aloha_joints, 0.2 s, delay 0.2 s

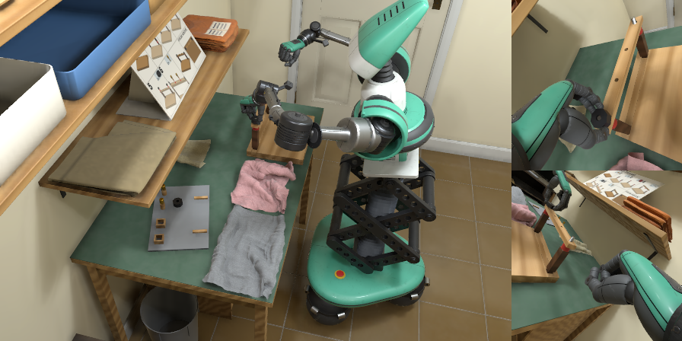R joints -5 66 27 91 128 -69 -70, 477 -417 163, 31 41 -86, 53 68 51, 0, tips 35 65 102, 20 42 64, 5 40 64, -10 38 59, -22 37 55. L joints 123 37 -111 111 84 -44 34, 503 2 175, 0 0 -100, -70 71 0, 29, tips 16 -24 124, 24 -68 126, 7 -67 126, -10 -42 56, -22 -42 51. Torso joints 197. Base. Camera 133 1469 1286, 18 -72 -67, -97 -25 0
[2.148, 0.651, -1.945, 1.938, 1.468, -0.771, 0.591, 0.30, 0.016, -0.024, 0.124, 0.024, -0.068, 0.126, 0.007, -0.067, 0.126, -0.010, -0.042, 0.056, -0.022, -0.042, 0.051, -0.095, 1.145, 0.468, 1.584, 2.240, -1.201, -1.221, 0.00, 0.035, 0.065, 0.102, 0.020, 0.042, 0.064, 0.005, 0.040, 0.064, -0.010, 0.038, 0.059, -0.022, 0.037, 0.055, 0.197, 0.000, 0.000, 0.000]

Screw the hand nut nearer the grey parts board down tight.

[2.036, 0.674, -1.846, 1.830, 1.768, -0.776, -0.013, 0.15, 0.016, -0.034, 0.122, 0.023, -0.063, 0.124, 0.006, -0.062, 0.124, -0.011, -0.042, 0.056, -0.021, -0.041, 0.052, -0.094, 1.145, 0.464, 1.581, 2.240, -1.201, -1.223, 0.00, 0.035, 0.065, 0.103, 0.020, 0.042, 0.064, 0.005, 0.040, 0.064, -0.009, 0.037, 0.059, -0.021, 0.037, 0.055, 0.197, 0.000, 0.000, 0.000]
